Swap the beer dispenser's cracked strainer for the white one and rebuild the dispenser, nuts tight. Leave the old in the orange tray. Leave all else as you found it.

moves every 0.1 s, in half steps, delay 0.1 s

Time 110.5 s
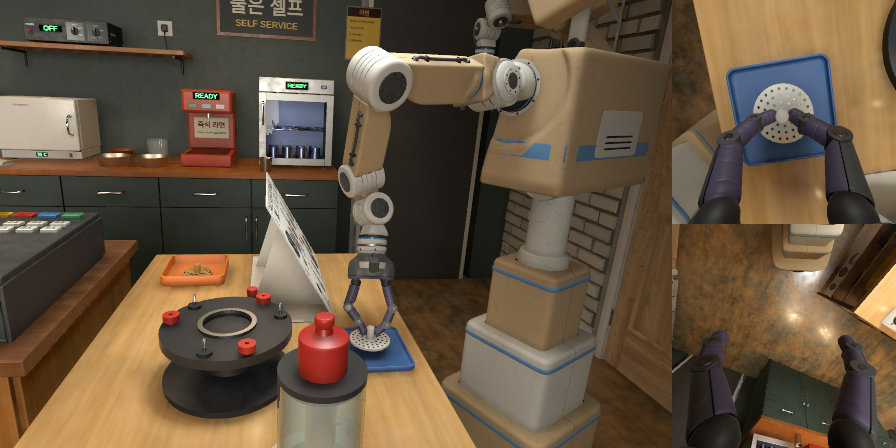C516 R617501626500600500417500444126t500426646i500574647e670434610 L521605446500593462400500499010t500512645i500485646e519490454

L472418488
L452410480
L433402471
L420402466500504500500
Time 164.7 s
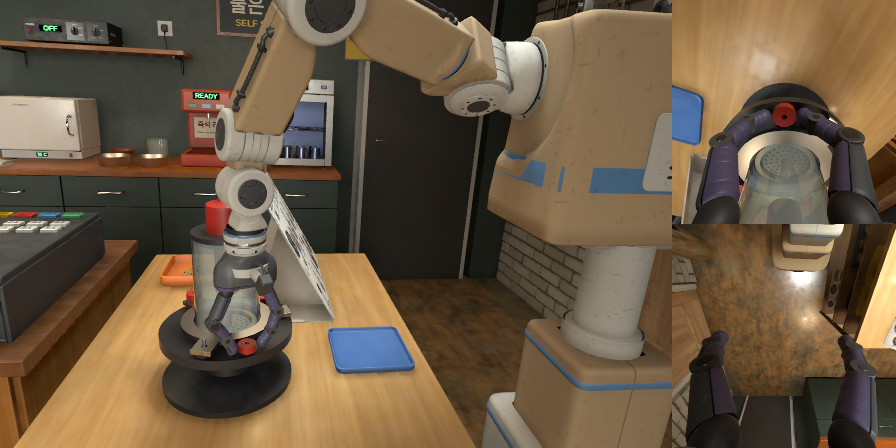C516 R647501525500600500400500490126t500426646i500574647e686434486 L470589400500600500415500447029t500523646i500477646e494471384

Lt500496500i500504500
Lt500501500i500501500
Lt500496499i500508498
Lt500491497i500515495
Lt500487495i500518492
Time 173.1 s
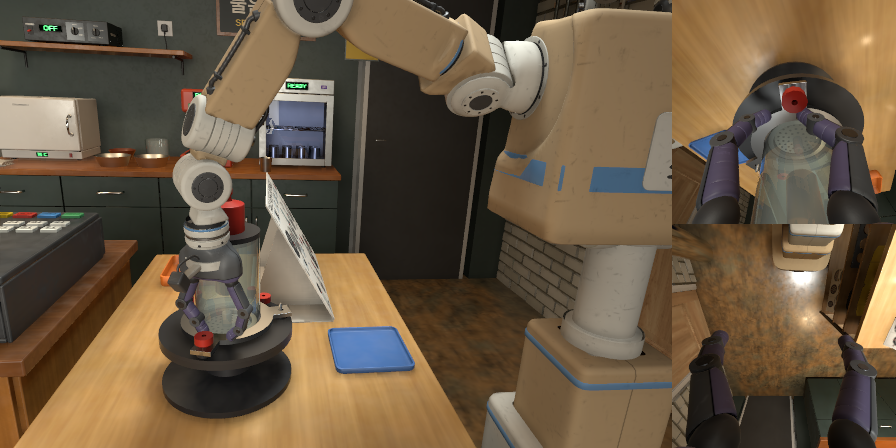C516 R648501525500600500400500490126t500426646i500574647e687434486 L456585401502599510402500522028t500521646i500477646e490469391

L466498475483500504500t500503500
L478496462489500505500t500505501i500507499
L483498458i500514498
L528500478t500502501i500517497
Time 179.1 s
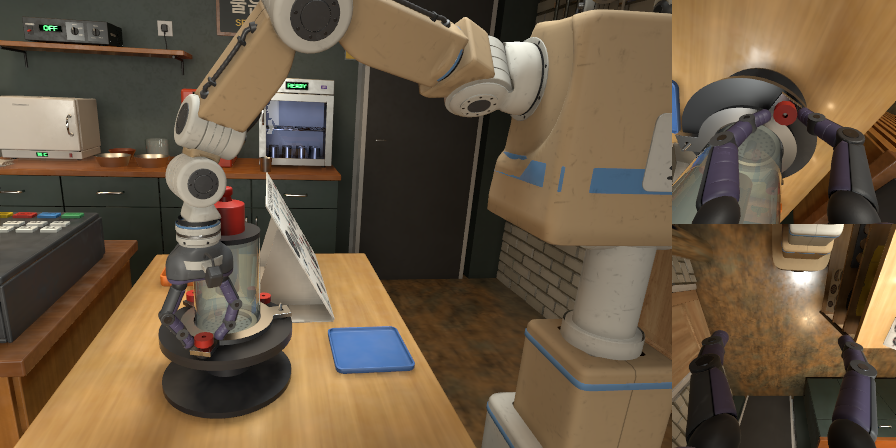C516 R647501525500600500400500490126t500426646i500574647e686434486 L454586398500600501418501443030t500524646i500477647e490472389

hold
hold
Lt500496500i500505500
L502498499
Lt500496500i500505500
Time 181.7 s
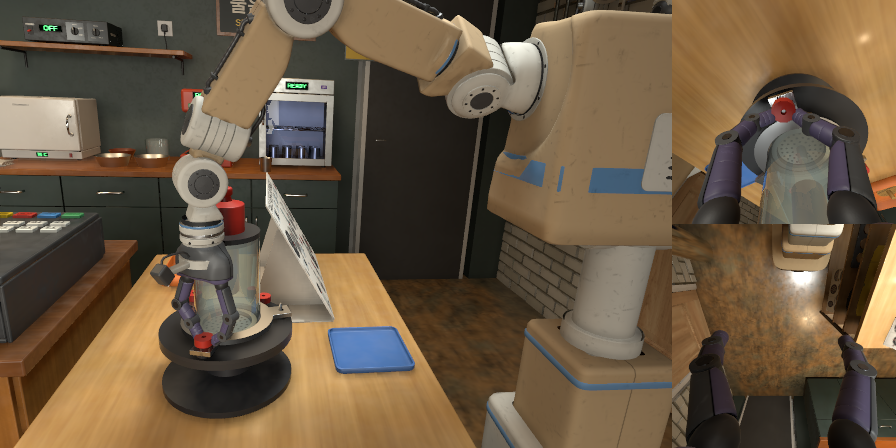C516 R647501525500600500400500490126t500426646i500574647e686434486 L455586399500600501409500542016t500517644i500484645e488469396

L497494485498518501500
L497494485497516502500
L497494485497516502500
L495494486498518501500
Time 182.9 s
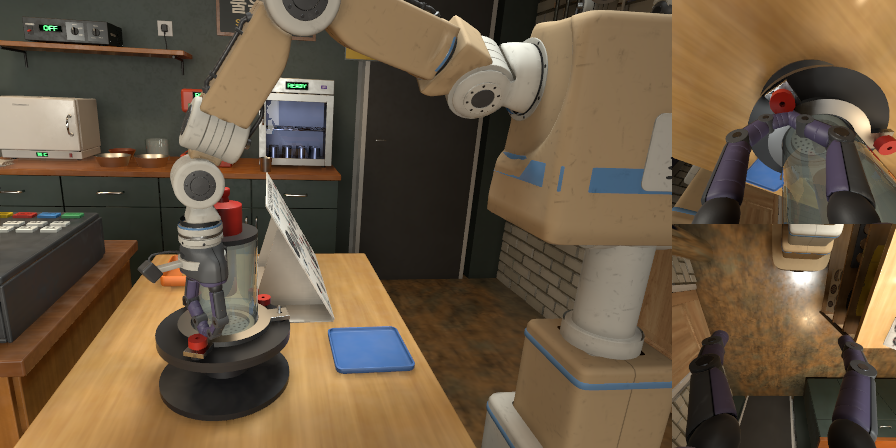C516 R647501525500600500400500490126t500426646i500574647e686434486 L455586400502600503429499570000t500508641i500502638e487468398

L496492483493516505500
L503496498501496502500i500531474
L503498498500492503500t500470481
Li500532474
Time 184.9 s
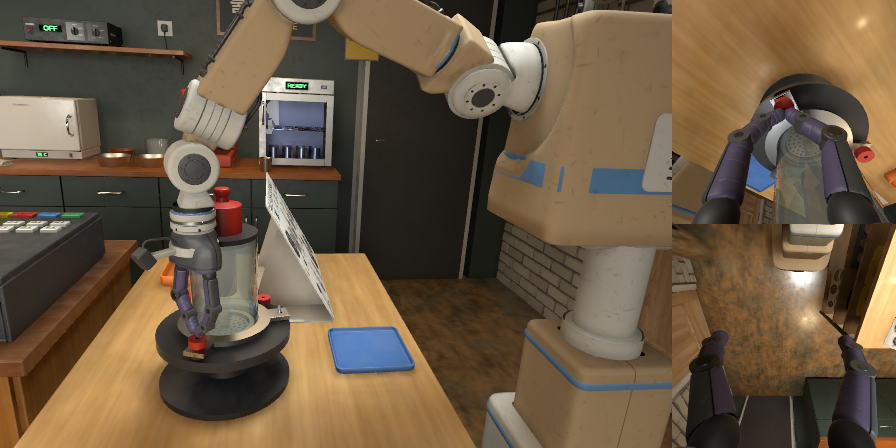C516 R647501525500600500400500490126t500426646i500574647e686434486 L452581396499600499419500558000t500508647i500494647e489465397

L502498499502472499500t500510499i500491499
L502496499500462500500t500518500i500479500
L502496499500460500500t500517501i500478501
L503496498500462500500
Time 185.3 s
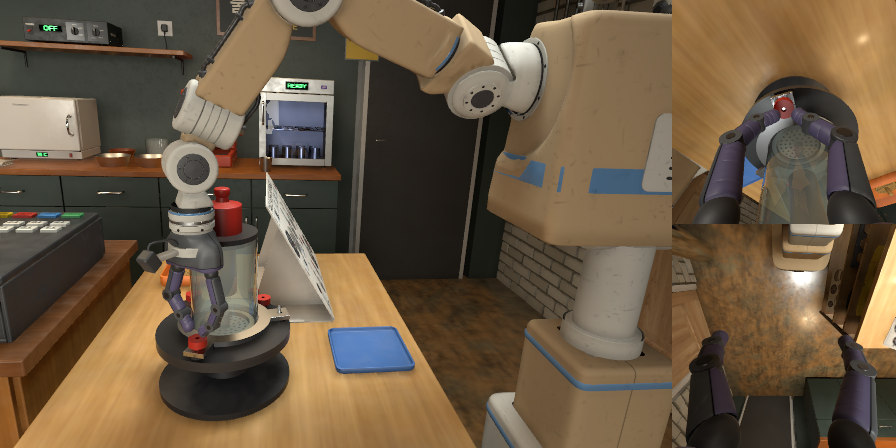C516 R647501525500600500400500490126t500426646i500574647e686434486 L452581397500600500408500540020t500521646i500484646e489465396

L502498496500462500500
L502498499501462502500
L502496499501462502500
L502496499500462500500
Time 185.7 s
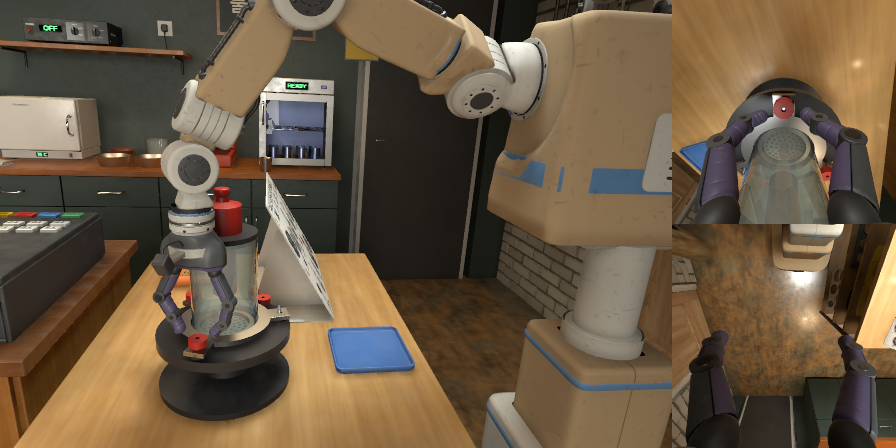C516 R647501525500600500400500490126t500426646i500574647e686434486 L452581397500600500401500512038t500527646i500473646e489466394

L502496499500462500500
L502498499500462500500
L503498498500464500500
L502496499500476500500
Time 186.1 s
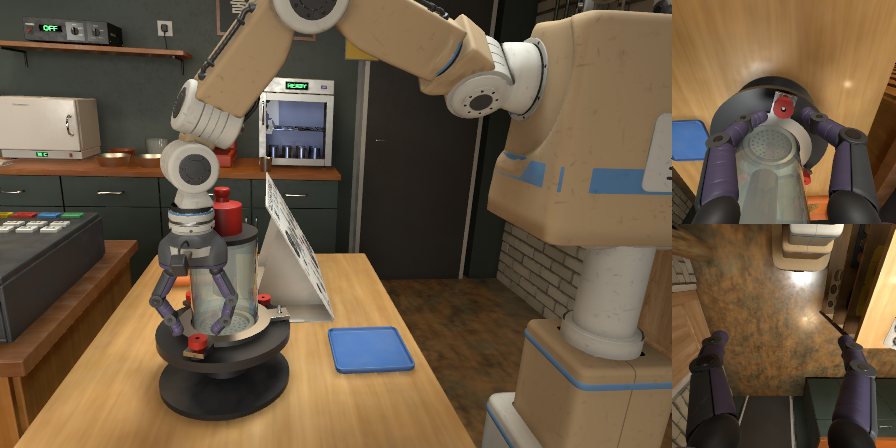C516 R647501525500600500400500490126t500426646i500574647e686434486 L452581397500600500401500484038t500527646i500473646e490467392

hold
hold
L503498498500500500500
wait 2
L502506499t500497500i500503500
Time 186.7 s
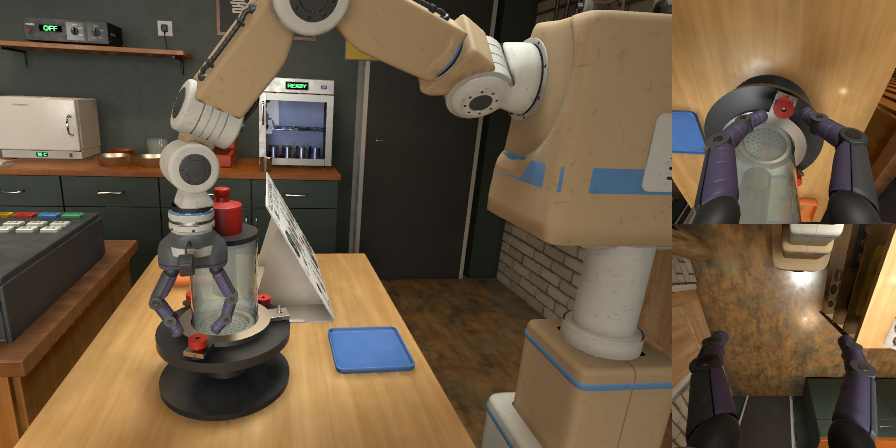C516 R647501525500600500400500490126t500426646i500574647e686434486 L452581396500600500403500476038t500527646i500473646e490468392

L502514499t500492498i500512497
L503518498t500498500i500503500
L503518498t500489497i500515496
L503510498t500503501i500496502
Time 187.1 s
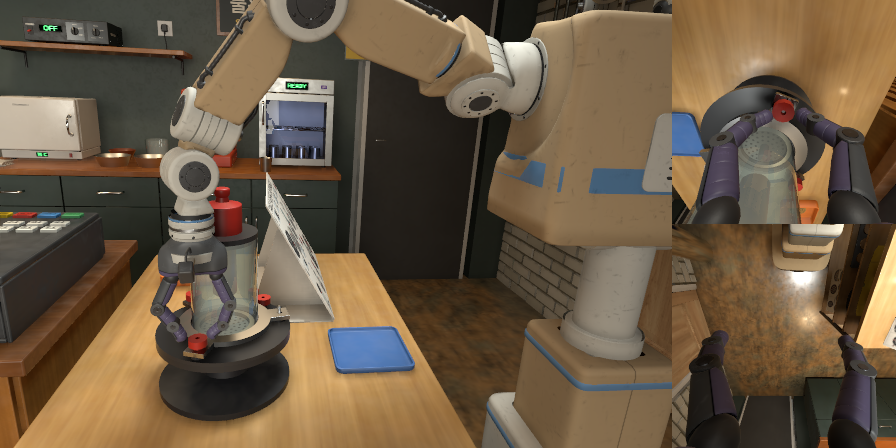C516 R647501525500600500400500490126t500426646i500574647e686434486 L452584396500600500403500477026t500522645i500480645e489470392

Li500495502
Lt500505501i500494502
Li500497501
Lt500501500i500500499
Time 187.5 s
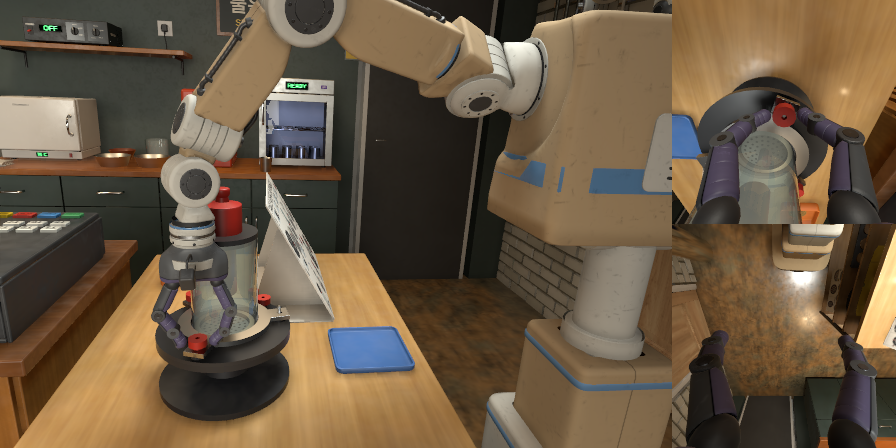C516 R647501525500600500400500490126t500426646i500574647e686434486 L452586396500600500403500477032t500524646i500476647e489471393

Lt500499500i500501499
Lt500499500
hold
Lt500495500i500504500
hold
Lt500495500i500504500
Lt500501500i500504500
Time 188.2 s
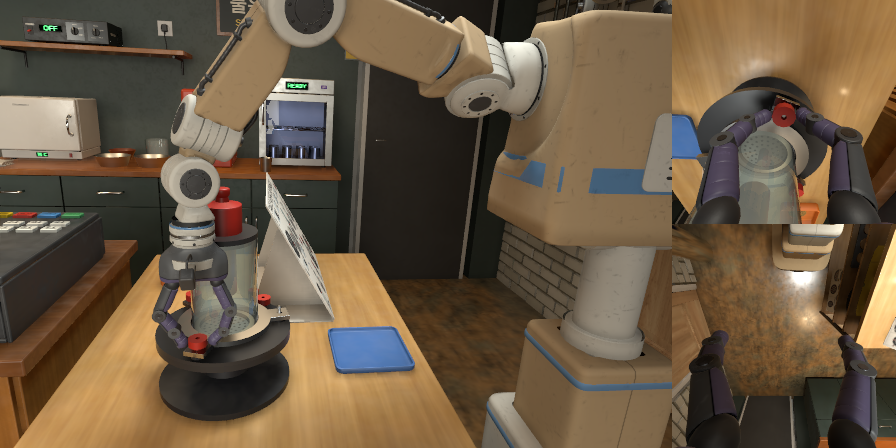C516 R647501525500600500400500490126t500426646i500574647e686434486 L452586396500600500403500477026t500521646i500479646e489471393

Lt500493498i500510497
Lt500478490i500531485
Lt500466481i500544471
Lt500466480i500545469
L502496499500502500500t500464478i500548465
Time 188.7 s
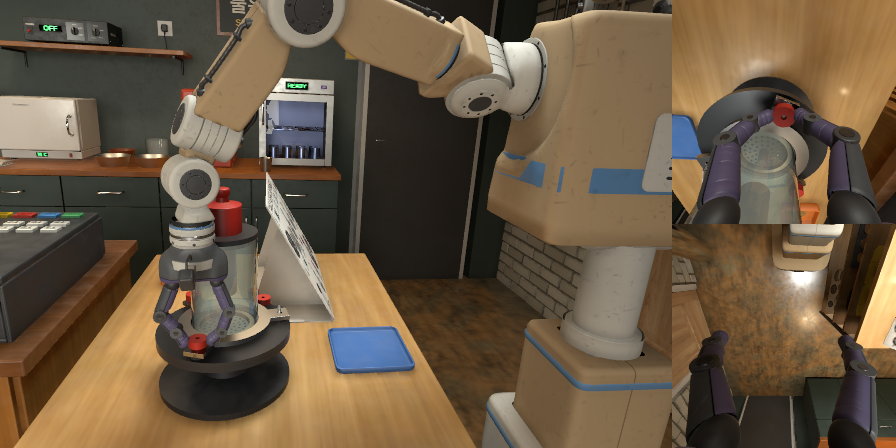C516 R647501525500600500400500490126t500426646i500574647e686434486 L452586396500600500403500477020t500518645i500482645e489471393

L503496498500506500500
L503494498500512500500t500465479
L503494498500516500500
L503496498500518500500
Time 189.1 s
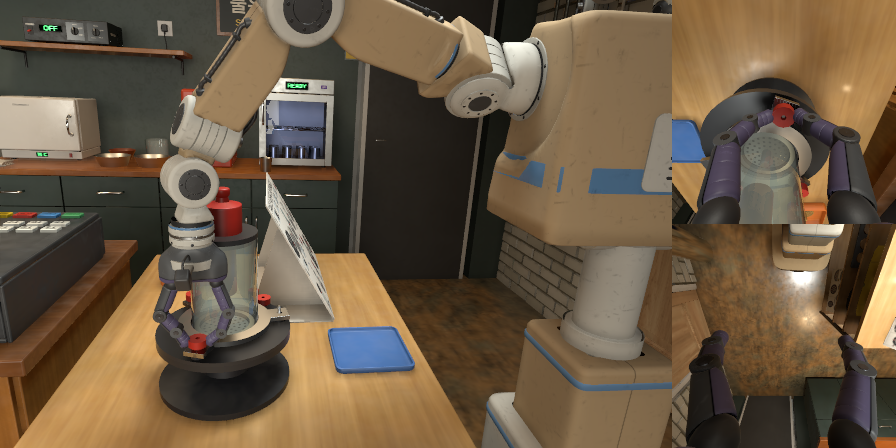C516 R647501525500600500400500490126t500426646i500574647e686434486 L452586396500600500401500484019t500518645i500482645e489471393

L503496498500518500500
L504494499500518500500
L503494500500518500500
L503496500500518500500
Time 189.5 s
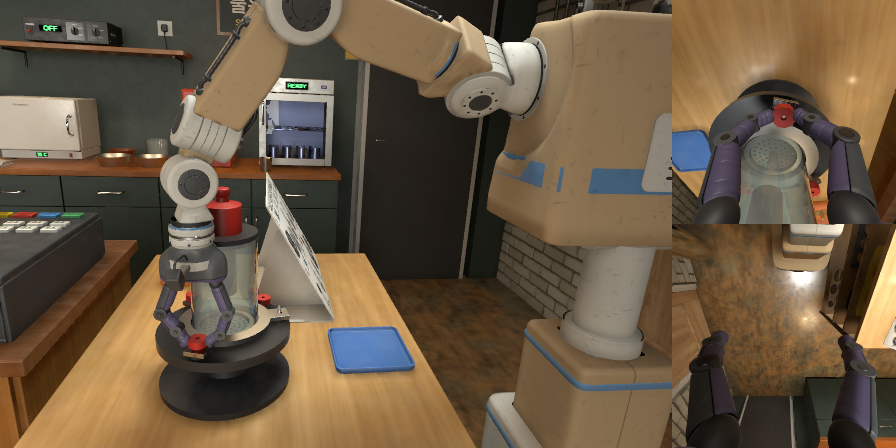C516 R647501525500600500400500490126t500426646i500574647e686434486 L452586396500600500400500496019t500518645i500482645e488470394

L503496498501518502500
L503496498501518502500
L503496498500514500500
L502496499500510500500
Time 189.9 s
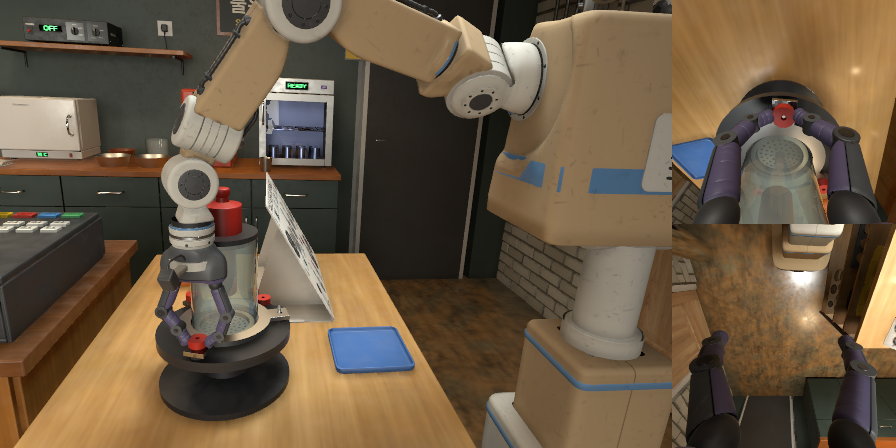C516 R647501525500600500400500490126t500426646i500574647e686434486 L452586396500600500400500508019t500518645i500482645e488470395

L503496500500508500500
L504496499500508500500
L503496498500508500500
L503496498500508500500
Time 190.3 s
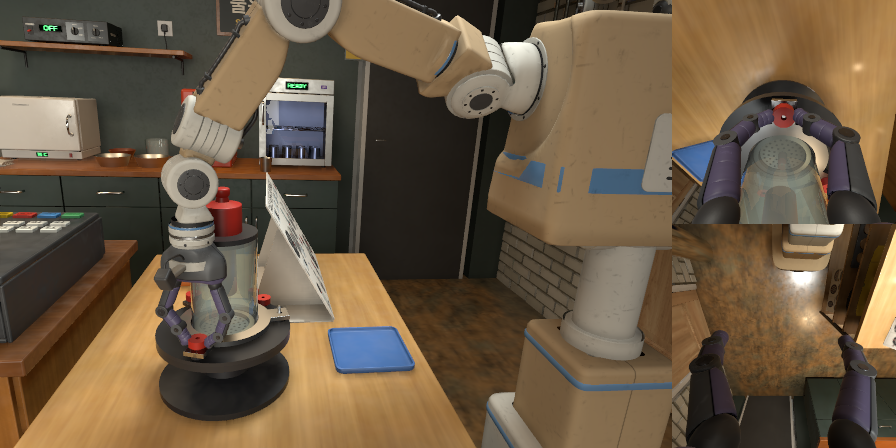C516 R647501525500600500400500490126t500426646i500574647e686434486 L452586396500600500401500513019t500518645i500482645e488470395

L503496498500508500500
L504496499500508500500
L504496499500508500500
L503496498500500500500
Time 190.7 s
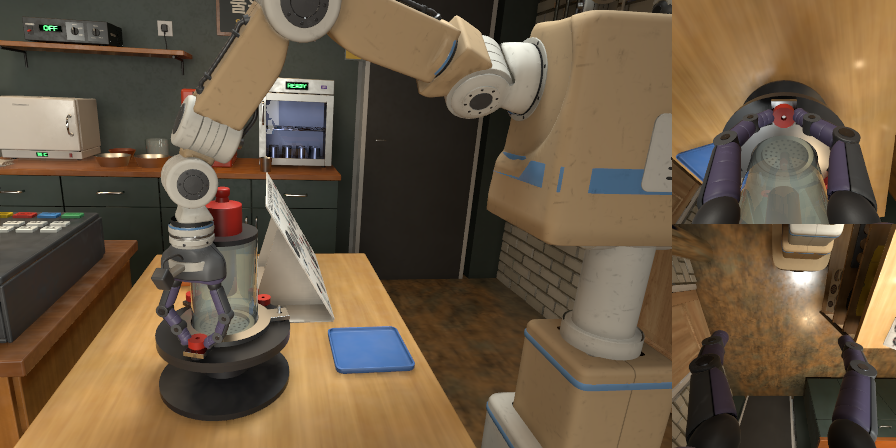C516 R647501525500600500400500490126t500426646i500574647e686434486 L452586396500600499401500516019t500518645i500482645e488470396

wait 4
Lt500468482i500544470
Lt500485494i500523490
Lt500501500i500500501
Lt500502500i500498500
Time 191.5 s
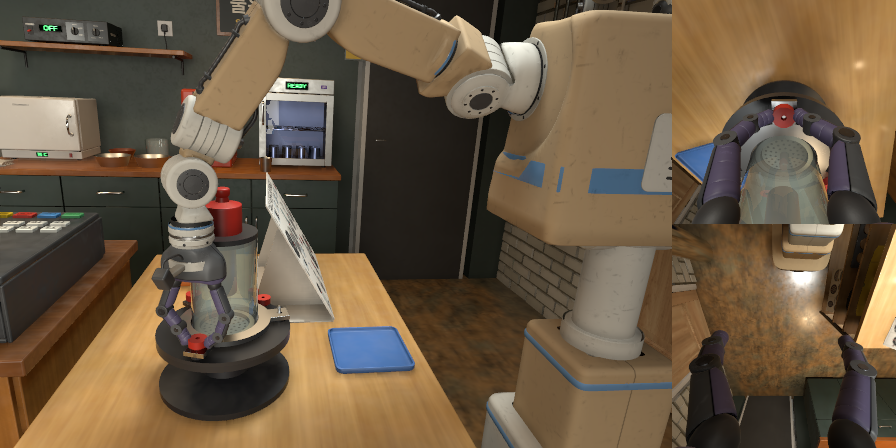C516 R647501525500600500400500490126t500426646i500574647e686434486 L452586396501600499401501515020t500518645i500482645e488470396

L502498499t500504500i500496500
Lt500506500i500493500
Lt500507500i500493500
Lt500504501i500495501
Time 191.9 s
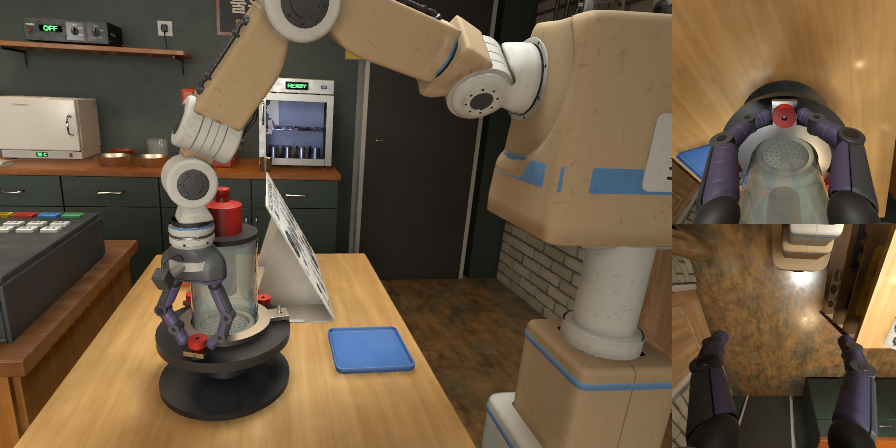C516 R647501525500600500400500490126t500426646i500574647e686434486 L452586396501600499401501516031t500525645i500477646e487470396

hold
L502484499
L503468500
L507460500501496502500
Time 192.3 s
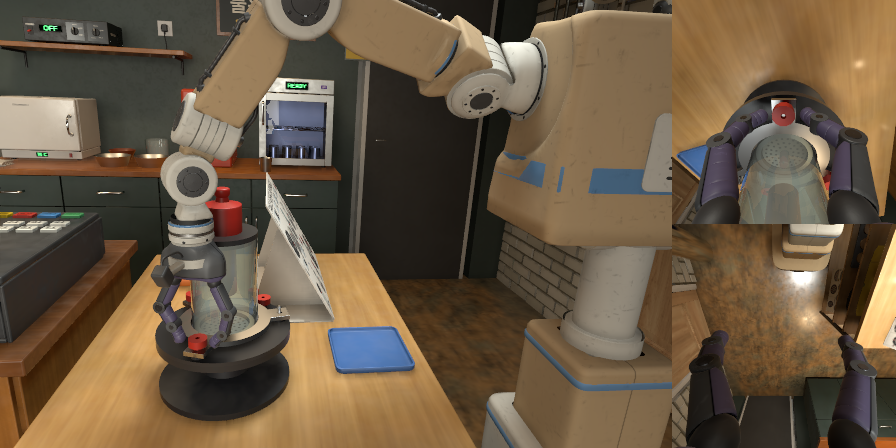C516 R647501525500600500400500490126t500426646i500574647e686434486 L452584396500600499401500516038t500527646i500473647e488469396

L510462498501490502500
L527472496500470500500
L548486496502446499500
L567494502502424499500
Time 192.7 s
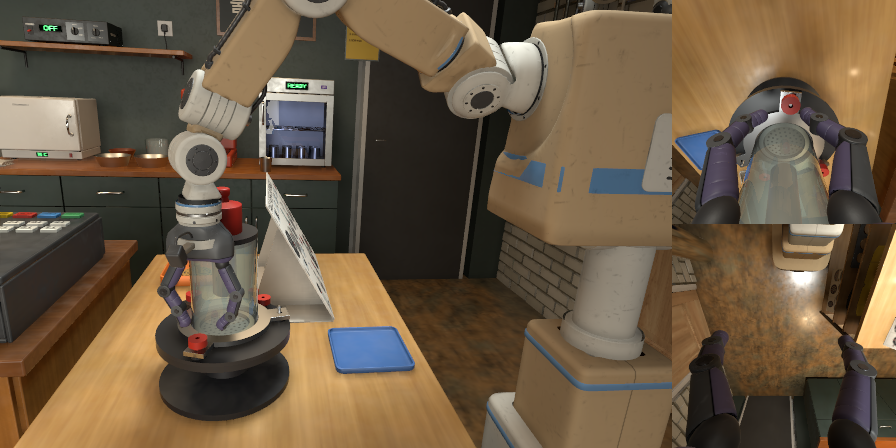C516 R647501525500600500400500490126t500426646i500574647e686434486 L456578396500600500400500500038t500527646i500473647e491463393

L578496511500408500500
L580496527500400500500
L573498542502398499500
L563498556502398499500
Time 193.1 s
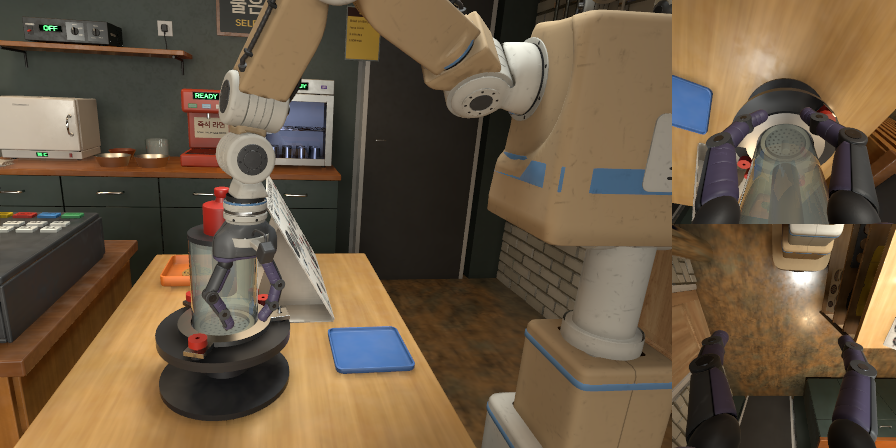C516 R648501525500600500400500490126t500426646i500574647e686434486 L472578400499600500422499437038t500527646i500473647e498460385

L551498567499400498500
L537496577499398498500e479524512
L522498584502398499500
L502498584503400500500
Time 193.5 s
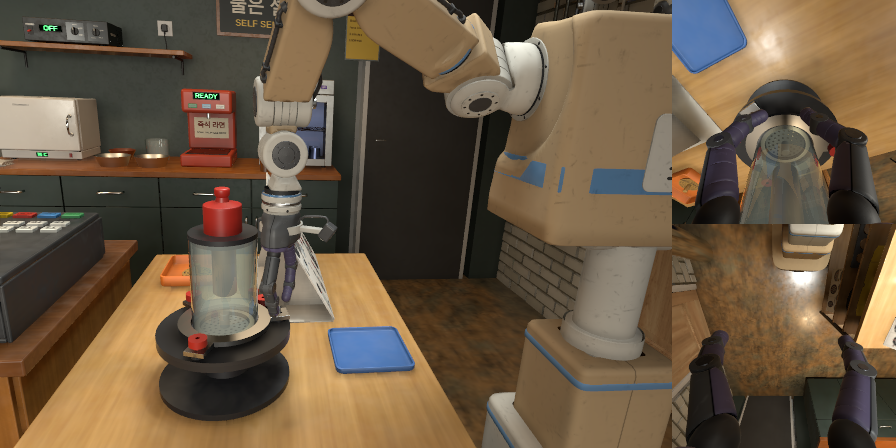C516 R647501525500600500400500490126t500426646i500574647e686434486 L481578415500600499485499401038t500527646i500473647e497463385

L487498582500396500500
L471496577500396500500
L459496568500400500500
L457498554501414502500
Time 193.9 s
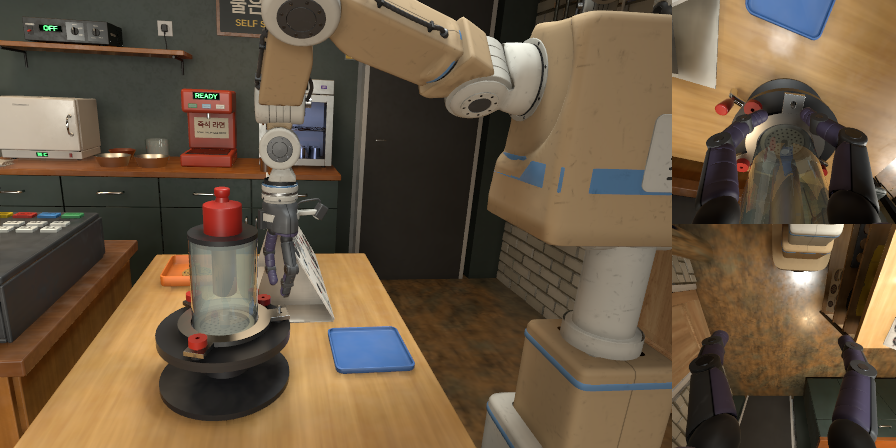C516 R647501525500600500400500490126t500426646i500574647e686434486 L477578432500600499556499417038t500527646i500473647e489469393

L462498536501432502500
L477496519501458502500
hold
L502496499
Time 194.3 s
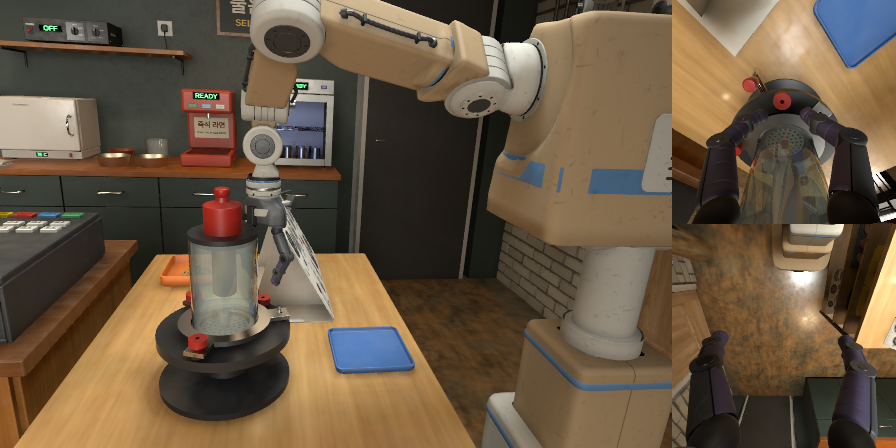C516 R647501525500600500400500490126t500426646i500574647e686434486 L470578440500600499585500447038t500527646i500473647e485474399

hold
hold
L502498499
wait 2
L500518497502498499500
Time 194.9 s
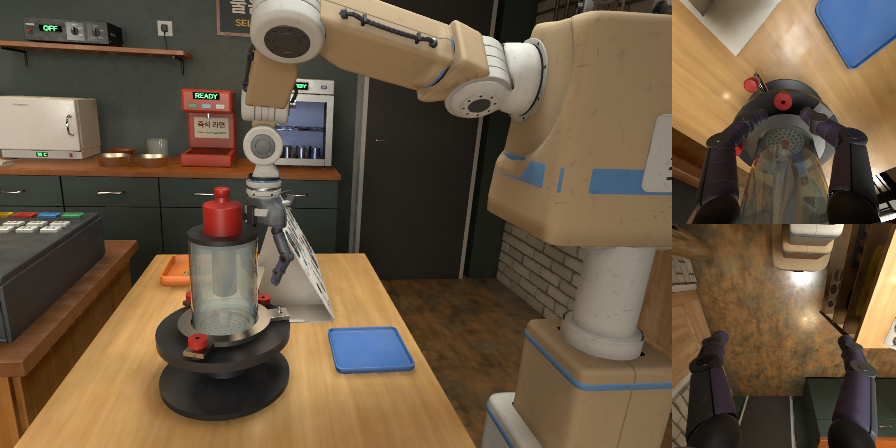C516 R647501525500600500400500490126t500426646i500574647e686434486 L470578440500600500585500447038t500527646i500473647e485474400

L499540498
L498544501
L500536500
L503524498
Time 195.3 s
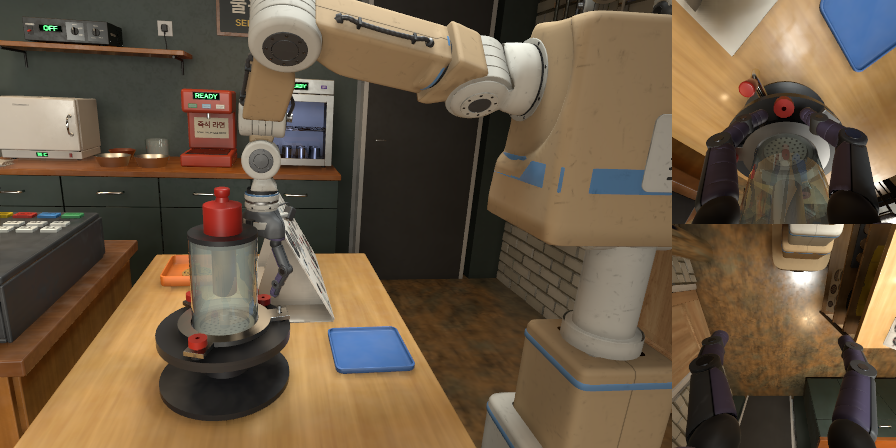C516 R647501525500600500400500490126t500426646i500574647e686434486 L469585440501600500585500448038t500527646i500473647e483477403

L503516498
L503506498
hold
hold
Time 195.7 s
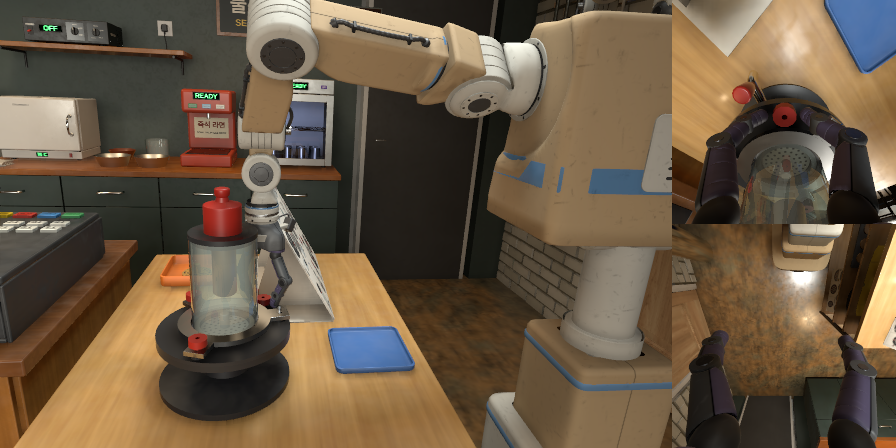C516 R647501525500600500400500490126t500426646i500574647e686434486 L469589440500600500585500448038t500527646i500473647e482479404

Lt500495500i500505500
hold
Lt500495500i500505500
Lt500495500i500505500
Lt500495500i500505500
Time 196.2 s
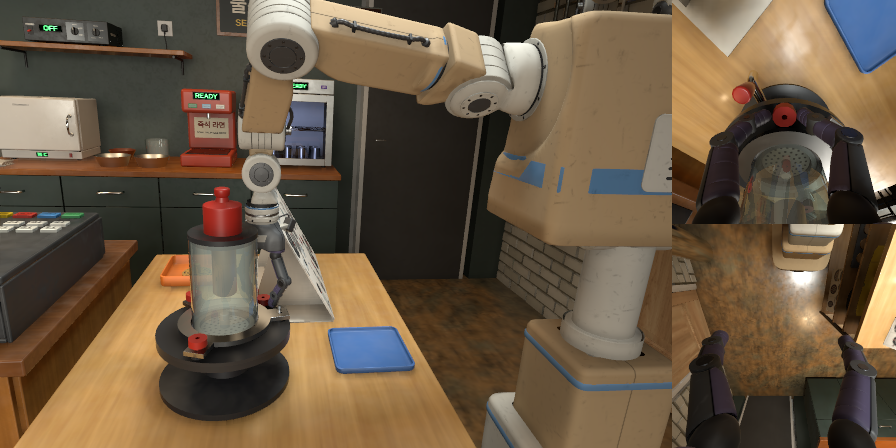C516 R647501525500600500400500490126t500426646i500574647e686434486 L469589440500600500585500448028t500522646i500477647e482479404

Lt500495500i500505500
Lt500498499i500504499
Lt500493497i500512496
Lt500488495i500519492
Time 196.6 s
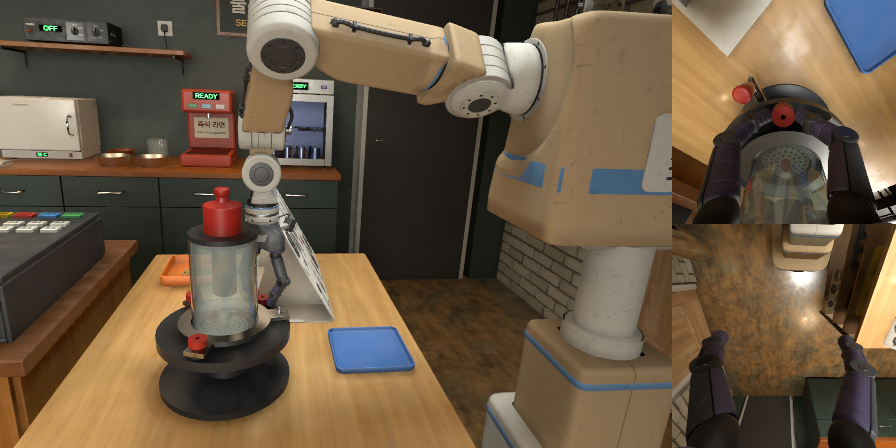C516 R647501525500600500400500490126t500426646i500574647e686434486 L469589440500600500585500448023t500519646i500480647e482479404

Lt500487495i500520492
L502494499t500486495i500520492
L502472499
L504452495e510486476
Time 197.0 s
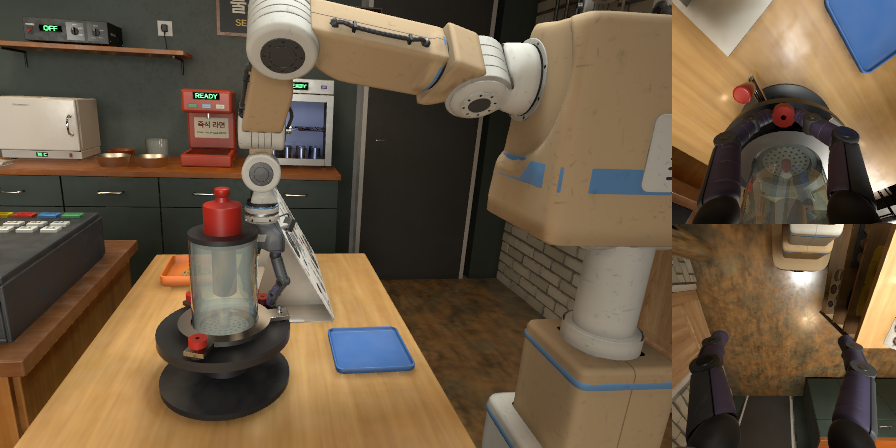C516 R647501525500600500400500490126t500426646i500574647e686434486 L469589440500600500585500448020t500518646i500481646e483479404

L516454484t500487495
L528466473
L534478461
L534486454500498500500
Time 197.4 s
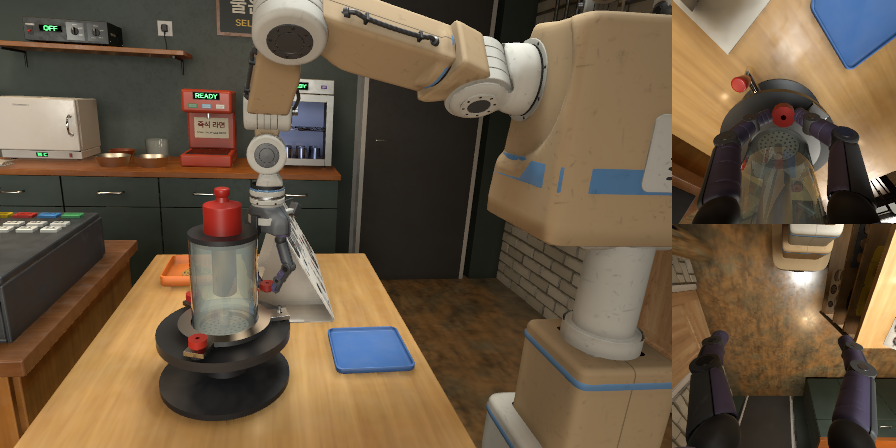C516 R647501525500600500400500490126t500426646i500574647e686434486 L473580436500600500585500448020t500518646i500481646e485475398

L532496451
L526504457
L514508475
L506510491
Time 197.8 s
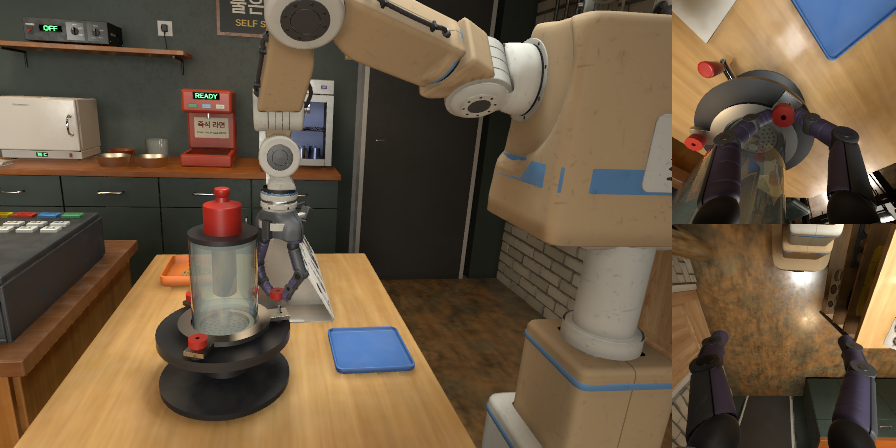C516 R647501525500600500400500490126t500426646i500574647e686434486 L478581427500600500586500449020t500518646i500481646e490470391

L502506496
hold
hold
hold
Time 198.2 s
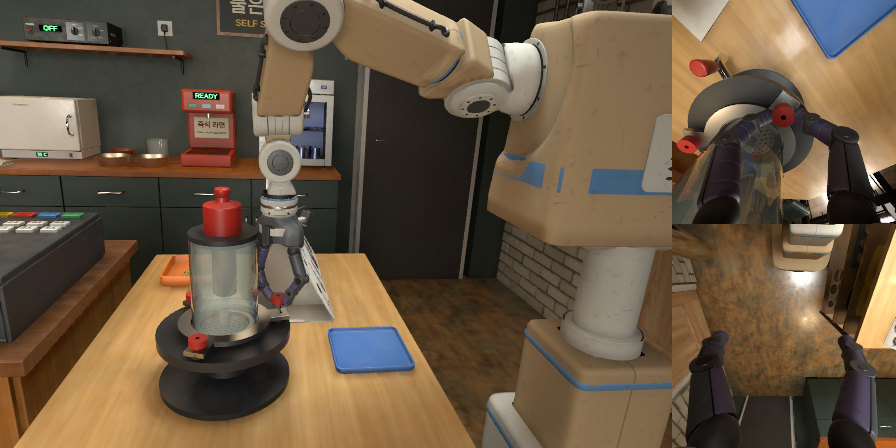C516 R647501525500600500400500490126t500426646i500574647e686434486 L478582427500600500586500449020t500518646i500481646e490471391

L503500498
L504502499498502501500
L504504499
L503506498
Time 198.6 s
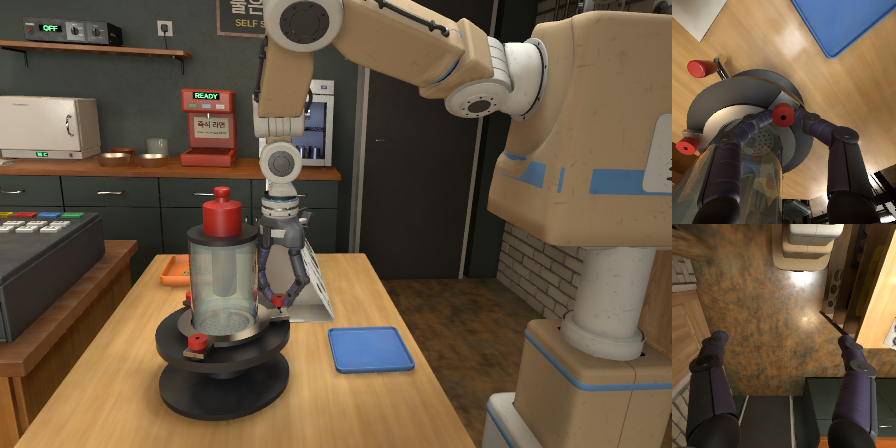C516 R647501525500600500400500490126t500426646i500574647e686434486 L479583427500600500585500448020t500518646i500481646e489471392

L502508499
L502508499
L502506499
hold
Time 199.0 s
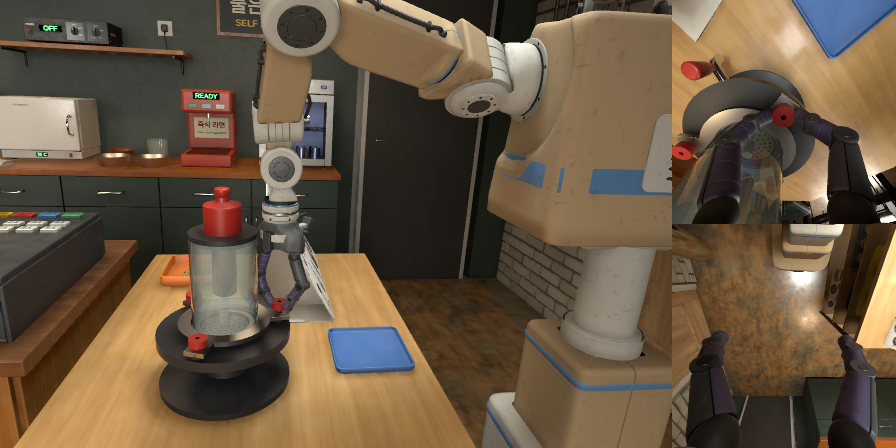C516 R647501525500600500400500490126t500426646i500574647e686434486 L479585427500600499585500448020t500518646i500481646e488472393

hold
hold
L503498498500544500500
L503498498502590499500e497498507
L503498498502610499500
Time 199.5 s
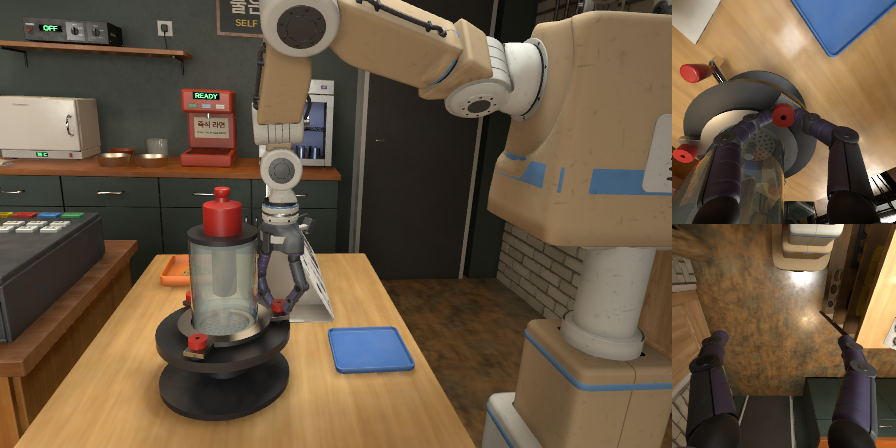C516 R647501525500600500400500490126t500426646i500574647e686434486 L479585427500600500579500439020t500518646i500481646e488472393

L503498498500612500500
L503498498500610500500e497498510
L503498498500602500500
L503498498500564500500
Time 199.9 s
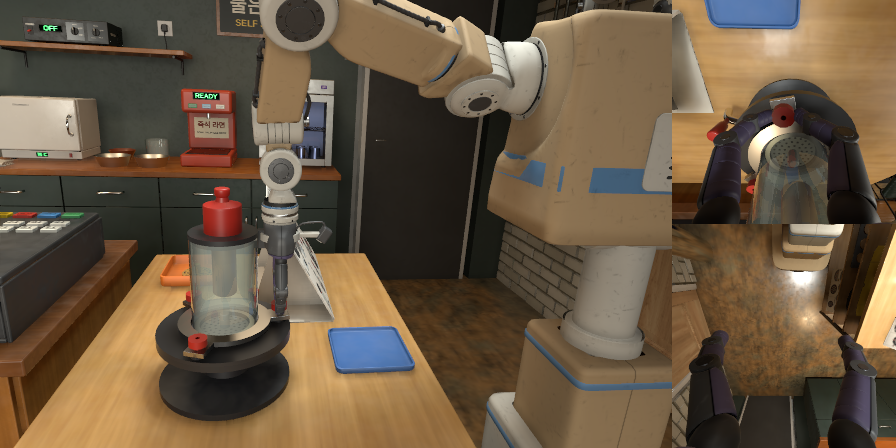C516 R647501525500600500400500490126t500426646i500574647e686434486 L478585427500600500509500400020t500518646i500481646e488471395

L503498498500524500500
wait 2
Lt500490497i500515495
Lt500497499i500505499
Lt500501500i500499500
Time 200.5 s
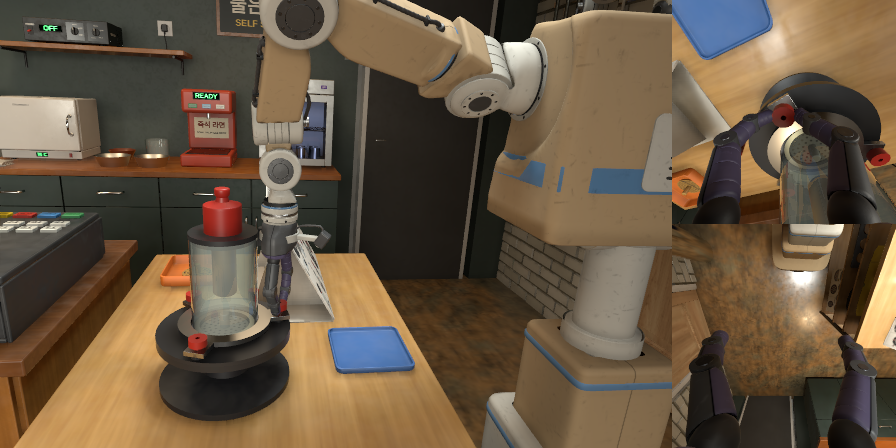C516 R647501525500600500400500490126t500426646i500574647e686434486 L478585427500600500481500402021t500519646i500481647e488470395

Lt500503500i500497500
Lt500504500i500496500
hold
Li500499500
Lt500501500
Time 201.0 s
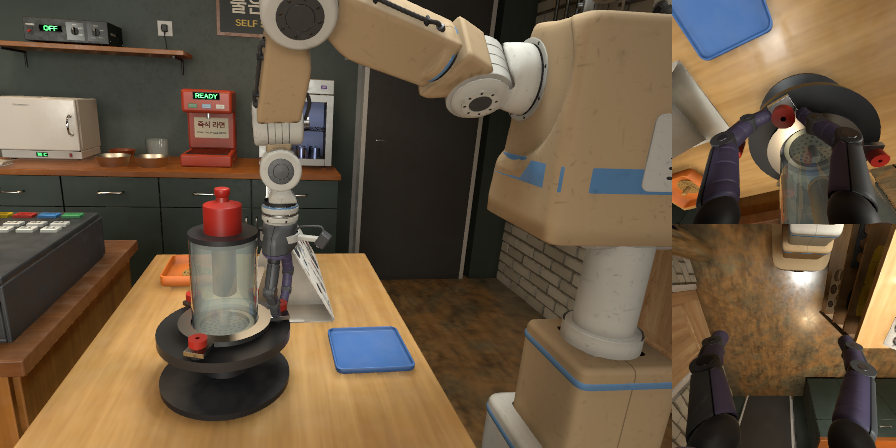C516 R647501525500600500400500490126t500426646i500574647e686434486 L479586426500600500481500402030t500523646i500477647e488470395

L503496500500496500500
L507498500500476500500
L511498502500454500500
L513498501500442500500
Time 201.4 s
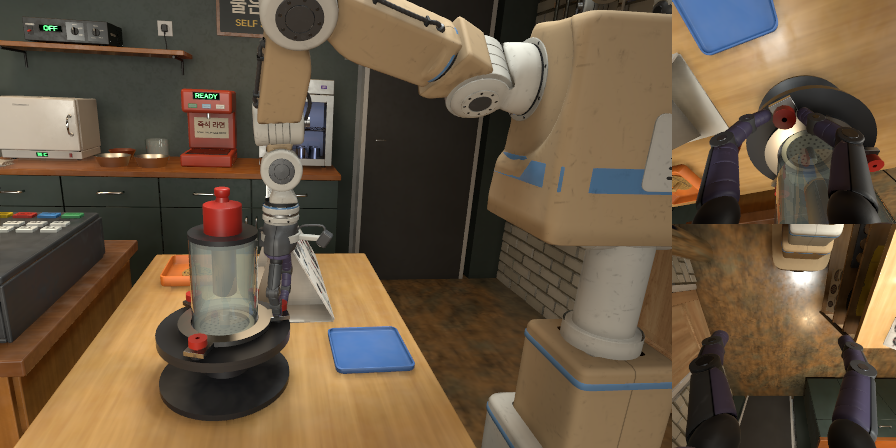C516 R647501525500600500400500490126t500426646i500574647e686434486 L479586427500600500493500400030t500524646i500477647e488470395

L511498505500446500500
L504498519500464500500
L496496532501488502500
L482496520499498506500
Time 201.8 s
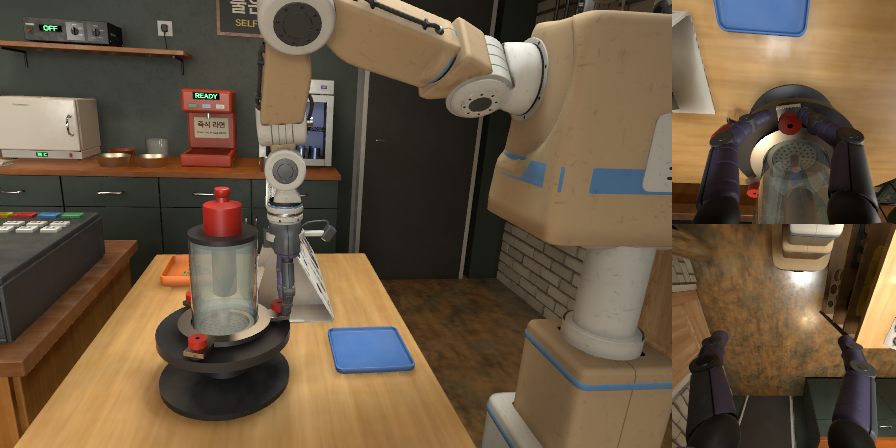C516 R647501525500600500400500490126t500426646i500574647e686434486 L480586430501600500524499403032t500526646i500477647e487472396

L471498508500500510500
L459498504497502519500t500492499
L461498503496502522500t500488498
L497498471500502510500t500485497e511492480
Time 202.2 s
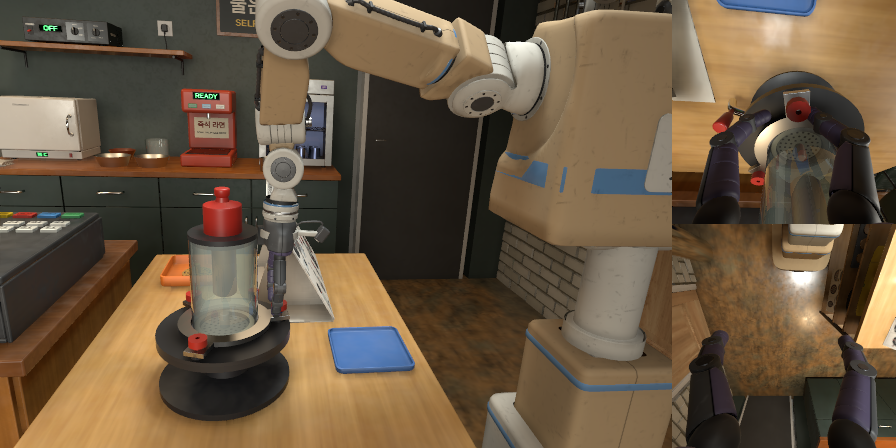C516 R647501525500600500400500490126t500426646i500574647e686434486 L474586431491600497525499403039t500533648i500477647e486473398

L535496434504502492500t500487497e529476451
L546494443506502484500t500494498
L540494477506500484500t500502501
L545498491501500487500t500505501
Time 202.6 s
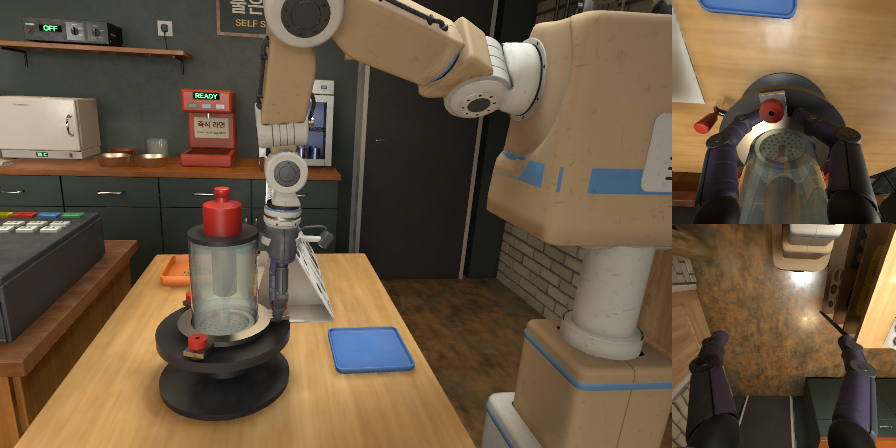C516 R647501525500600500400500490126t500426646i500574647e686434486 L479586423496600500524501403035t500518645i500467648e489470392

L541498496t500505501i500513497
L506498530499502498500i500516497
L470498565i500513497
L458498551500500503500i500504499
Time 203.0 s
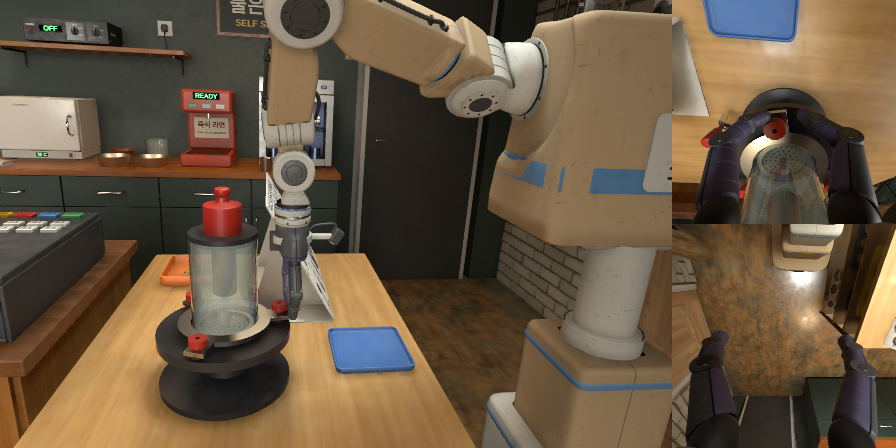C516 R648501525500600500400500490126t500426646i500574647e686434486 L483586427500600500524500403029t500524646i500478646e489470393

L463498516499500508500i500498500
L457498505497500519500i500496501
L463498504497502524500t500489498
L498498470500502510500t500487498
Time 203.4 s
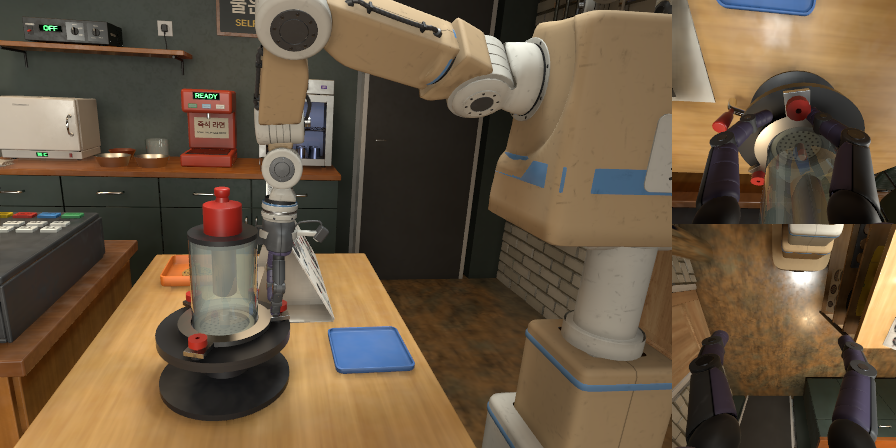C516 R647501525500600500400500490126t500426646i500574647e686434486 L474586431492600497525499403038t500532647i500478646e486473398

L535496434504500492500t500489498
L544494445506500484500t500496499
L541494479506500484500t500502500e510496483
L546498492501500487500t500504501e503504490
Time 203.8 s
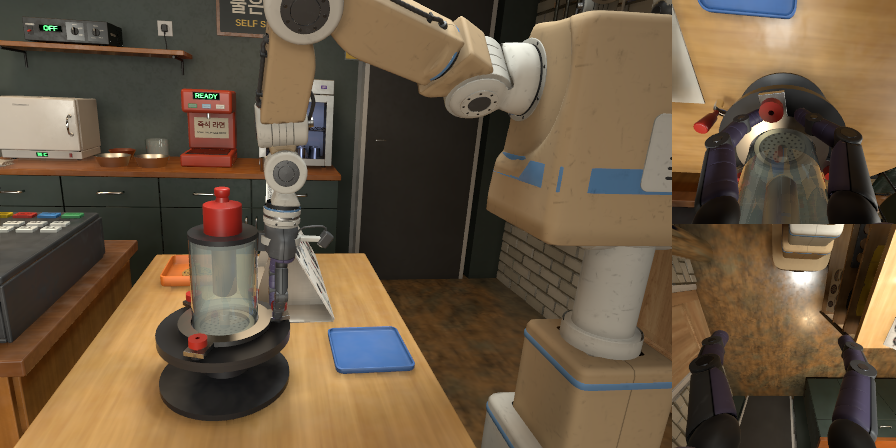C516 R647501525500600500400500490126t500426646i500574647e686434486 L479586423496600500524501403037t500520645i500467648e489469393

L541498496i500513498
L506498530i500515498
L470498565i500514497
L458498551500502503500i500504499
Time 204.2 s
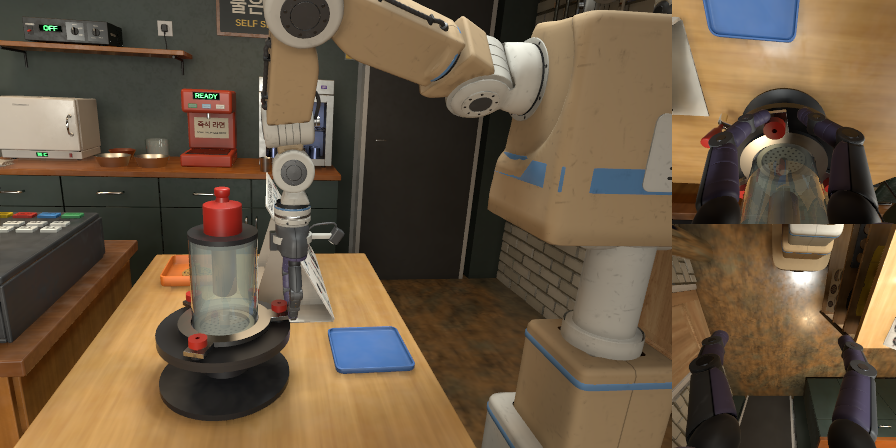C516 R648501525500600500400500490126t500426646i500574647e686434486 L483586427500600500524500403030t500524646i500478646e489470393

L462498519499502508500i500498500
L457498505498500521500t500494499i500496501
L463498504497500524500t500488498
L498498470500500510500t500486498i500498501
